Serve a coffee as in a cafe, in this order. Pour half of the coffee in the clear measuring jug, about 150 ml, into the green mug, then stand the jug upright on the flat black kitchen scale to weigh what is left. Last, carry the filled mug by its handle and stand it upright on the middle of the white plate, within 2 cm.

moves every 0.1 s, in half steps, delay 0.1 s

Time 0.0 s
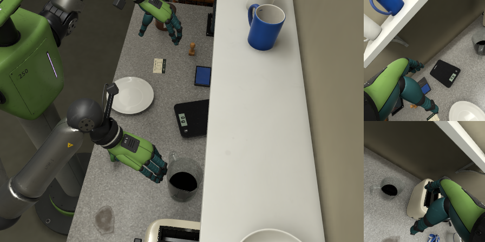C556 R485691344500600500597501477096t515488623i521606624m504606625r487607622l472604602e404695313 L490681451500600501403500524096t515512623i521394624m504394625r487393622l472396602e445643540

hold
Lt500501499i500498499
Lt500508497i500491496m500495498r500498499
Lt499515492i500484491m500490494r500492495l499495497
Lt501520487i500478485m500481487r500485490l499489492
Lt502518486m500481486r500483488l498482484
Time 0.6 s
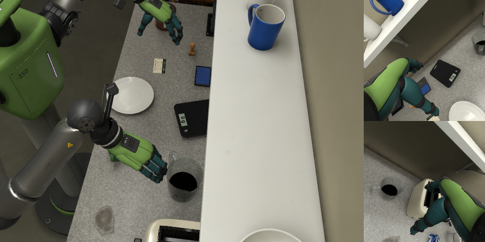C556 R485691344500600500597501477096t515488623i521606624m504606625r487607622l472604602e404695313 L490681451500600501403500524096t515519620i521389622m504389623r487391620l472395602e445643540

Lt500510490i500489489l499486487
Lt499506494m500493494r500492494
Lr500494495l499496495
Li500502501m500501501r500498498l500499499
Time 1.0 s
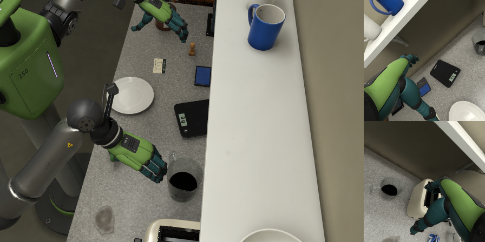C556 R485691344500600500597501477096t515488623i521606624m504606625r487607622l472604602e404695313 L490681451500600501403500524096t515536607i521371608m504371609r487374608l470378587e445643540

R498502500500502498500t500506501i500494501m500494500r500494500l500496502 L500502502498500500500t500496504i500506505m500505504r500505504l502505505
R496506498502504496500t500511501i500489501m500488500r500488500l500491504 L502506504496500502500t500495505r500505504
R494512496506506494500t500511501i500488501m500488500r500488500 L504512508490502505500i500505504m500505504r500504504l501504504
R490520493509510490500t500512500i500488500m500488500r500488500 L509518512482504507500t500496503i500504503m500505504r500503503
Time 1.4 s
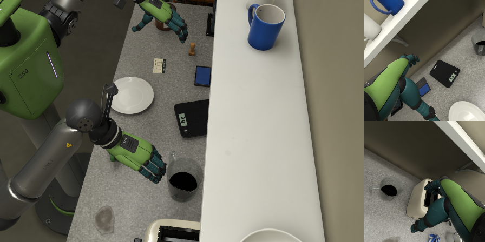C556 R484692344501600501597499475092t515494624i521599625m504601625r488601622l472600604e403696312 L490682451500600499403500524096t515533610i521375611m504374612r487375609l471381590e445644541

R486528493511514483500t500512500i500489500m500488500r500488500l501495503 L513526519476504509500t500497502
R481536489513518479500t500512500i500489500m500488500r500488500l501491503 L515532523473506511500t500497502
R477540489517520477500t500513500i500489500m500488500r500488500l501486503 L515536525469506514500t500499500
R477542489517520477500t500511500i500488500m500488500r500488500l500484501 L515538525467506514500t500493504i500505503m500503501
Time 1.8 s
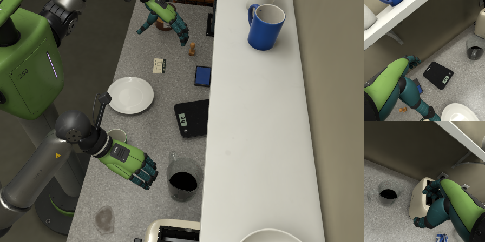C556 R482697342513599508593490465062t515508624i521585626m504585625r488585622l473592608e395704308 L493687454492598482404498527096t515529613i521379614m504379616r487378612l471382591e447657550

R477542489517520477500t500510500i500488500m500488500r500488500l500488500 L517538525467506514500t499500500i500501500m501500500
R477544489517522477500t500509500i500487500m500488500r500488500l500489500 L517540527467506514500t500495503i500503501m500501501
R477544489517522477500t500509500i500489500m500489500r500489500l500488500 L515540525467506514500t500491504i500504502m500503501
R477544489517522475500t500510500i500494500m500495500r500495500l500495500 L517542527467506514500t500502499i500498500m500499500
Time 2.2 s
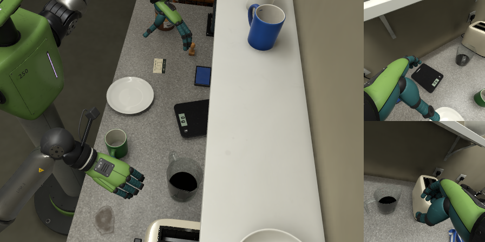C556 R477707340533593517583480449035t515521624i521570626m504570625r488570622l473575609e382715304 L496695459481589459406495533096t515526615i521381615m504380616r487378612l471382591e446678561

R477544487517520475500t500500499m500499500r500496500l500495500 L517540525467506514500m500498499
R477546489517520475500t501508498i500494498m500497499r500499500 L517542525467506514500i500496498
R477544489517522477500t500502500i500499500m500498500l500497500 L515542525467506514500
R477544489517522477500t500505499i500497499m500498499 L515542523467506514500
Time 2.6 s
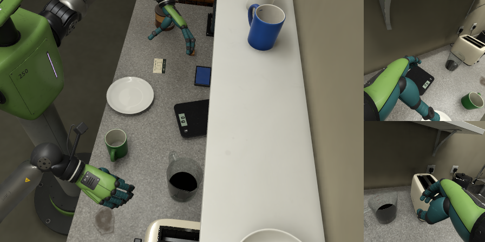C556 R473716337553582522569473433022t515527624i521563625m504565625r488564622l473567609e366724302 L499703464470573439408495539096t515527614i521380615m504379616r487378612l471382591e441697566

R478546491517522475500t501513496i500494498m500496498 L515542523467506514500
R480544491517520475500t500500501i500501500m500500501e442522509 L515542523469506514500e480540505
R480546491517520477500t500502500i500499500m500499500 L517544521469506514500
R478546491517522477500t500506499i500498500m500498500 L517544515469506514500
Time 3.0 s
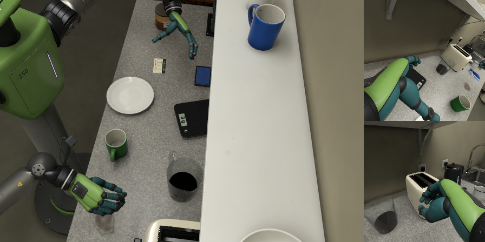C556 R469725335570568521552472419007t516538622i521557624m504561624r488564622l473565609e352730304 L502711468460552424411496545096t515528614i521379615m504378616r487378612l471382591e436710568

R480544493517522477500t499496501i500503501m500501500 L518540501473506511500
R482540493515518477500 L519534485480504507500e522486493
R486534493513516481500 L521530475486504505500e529480488
R488526495511512487500 L517522473492502504500e527490487
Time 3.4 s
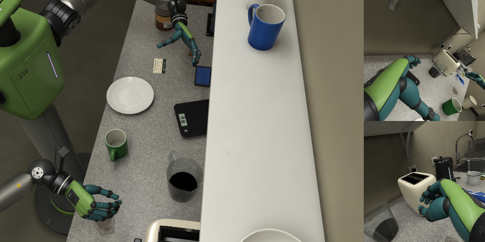C556 R465734333584552517534475409013t515534624i521561625m504562625r488564622l473565609e343737308 L506719468453532418413499550096t515528614i521379615m504378616r487378612l471382591e437711567

R492518496507510490500 L515514477496500502500e521512487
R494514496506508492500 L511514475e517536485
R494514498506506494500 L511514473e515548481
R494516498506506492500 L511512473498500502500e515550479
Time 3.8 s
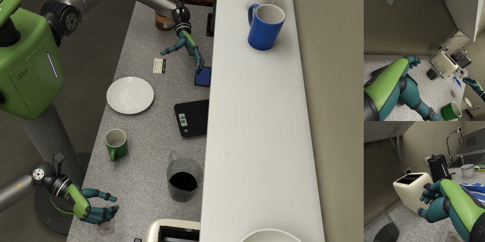C556 R463738332589543513524479405017t514531624i521563625m504563625r488564622l473565609e340742311 L509723463451527417414500550096t515528614i521379615m504378616r487378612l471382591e443714564

R492518496505508490500 L512512469e519548475
R490526495509514486500 L523522445
R486536493513518481500 L534530418498500500500
R486536493513516481500e482542537 L539534404
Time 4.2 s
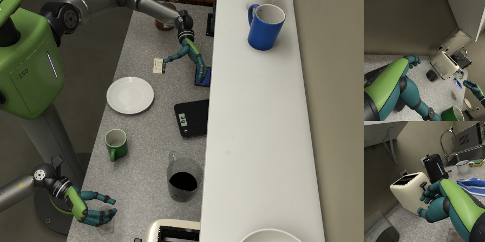C556 R461742331593535509516482403017t514531624i521563625m504563625r488564622l473565609e337748315 L513726455451526417414499551096t515528614i521379615m504378616r487378612l471382591e448726558

R488530495511514485500e486532531 L539534402
R492520498507510490500 L539534404
R494512498506506494500 L537534406
R496506498 L537534404
